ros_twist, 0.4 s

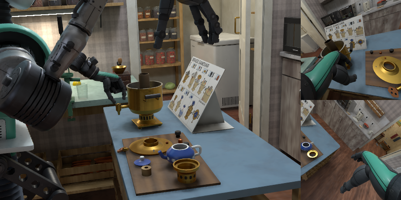R 366 -470 468, 1 0 -100, 100 1 1, 96, tips 15 -12 123, 21 106 124, 4 106 125, -13 107 122, -28 104 102. L 450 235 176, 20 -28 -94, -97 -22 -14, 18, tips 15 -24 125, 15 -70 126, 7 -43 74, -10 -40 66, -21 -39 60. Base. Camera -4 -1128 546, 39 88 -26, 91 -41 -5

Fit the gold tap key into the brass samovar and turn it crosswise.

right_twist: {linear: {x: 0.000, y: 0.000, z: 0.000}, angular: {x: 0.00, y: 0.00, z: 0.00}}
right_gripper: {position: 0.096}
right_thumb: {thumb_x: 0.000, thumb_y: 0.000, thumb_z: 0.000}
right_index: {index_x: 0.000, index_y: 0.000, index_z: 0.000}
right_middle: {middle_x: 0.000, middle_y: 0.000, middle_z: 0.000}
right_ring: {ring_x: 0.000, ring_y: 0.000, ring_z: 0.000}
right_little: {little_x: 0.000, little_y: 0.000, little_z: 0.000}
left_twist: {linear: {x: -0.051, y: -0.165, z: -0.133}, angular: {x: -0.51, y: -0.10, z: 0.36}}
left_gripper: {position: 0.010}
left_thumb: {thumb_x: 0.002, thumb_y: -0.008, thumb_z: -0.004}
left_index: {index_x: 0.003, index_y: 0.013, index_z: -0.004}
left_middle: {middle_x: 0.000, middle_y: 0.000, middle_z: 0.000}
left_ring: {ring_x: 0.000, ring_y: 0.000, ring_z: 0.000}
left_little: {little_x: 0.000, little_y: 0.000, little_z: 0.000}
cmd_vel: {linear: {x: 0.000, y: 0.000}, angular: {z: 0.000}}
